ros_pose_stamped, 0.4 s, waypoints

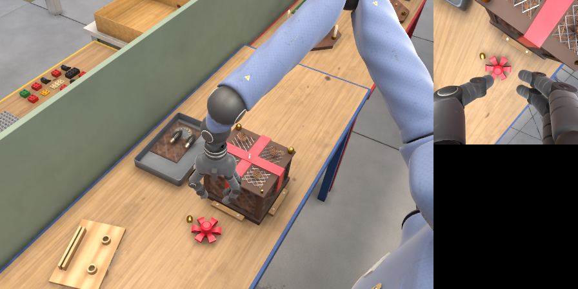R 617 -97 181, -2 -1 -100, -83 -55 2, 42, tips 0 -33 177, 15 32 178, -15 32 178. Base. Camera 172 504 1161, 41 -56 -72, -79 -61 2
pose: {position: {x: 0.6165, y: -0.0971, z: 0.1805}, orientation: {x: 0.880, y: -0.474, z: -0.006, w: 0.007}}
gripper: {position: 0.0424}
thumb: {thumb_x: 0.0000, thumb_y: -0.0332, thumb_z: 0.1771}
index: {index_x: 0.0152, index_y: 0.0317, index_z: 0.1779}
middle: {middle_x: -0.0152, middle_y: 0.0315, middle_z: 0.1780}
base: {forward: 0.0000, left: 0.0000, turn_left: 0.000}

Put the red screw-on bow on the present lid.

pose: {position: {x: 0.6265, y: -0.0660, z: 0.0708}, orientation: {x: 0.890, y: -0.456, z: -0.002, w: -0.001}}
gripper: {position: 0.0423}
thumb: {thumb_x: 0.0000, thumb_y: -0.0336, thumb_z: 0.1771}
index: {index_x: 0.0152, index_y: 0.0319, index_z: 0.1778}
middle: {middle_x: -0.0152, middle_y: 0.0317, middle_z: 0.1779}
